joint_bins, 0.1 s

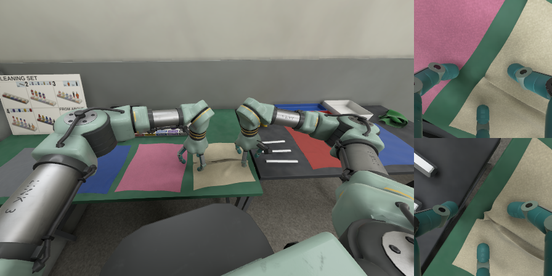R joints 76 56 -78 117 -144 127 116, 427 -313 23, -3 -14 -99, 20 97 -14, 68, tips 0 -42 146, 36 21 146, -37 21 146. L joints 93 -5 -100 80 -122 107 8, 472 -82 25, 3 14 -99, 75 -66 -7, 67, tips 0 42 147, 36 -21 146, -36 -21 147. Torso joints 266. Base. Head -17 43. Camera 105 -27 507, 70 -22 -69, -30 -96 0

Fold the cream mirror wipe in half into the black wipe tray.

128 128 128 128 128 128 128 122 128 128 128 128 128 128 128 128 128 128 128 128 128 128 128 128 122 128 128 128 128 128 128 128 128 128 128 128 128 128 128 128
